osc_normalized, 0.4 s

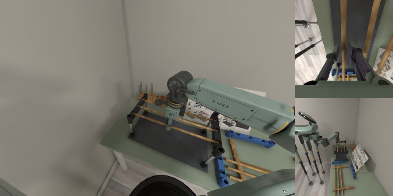R 555 26 200, 0 0 -100, 100 -7 0, 28. Base. Camera 236 29 624, 72 26 -64, 34 -94 0

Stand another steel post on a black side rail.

[0.265, 0.258, 0.226, 0.073, -0.016, -0.177, 0.54, 0.000, 0.000, 0.000]
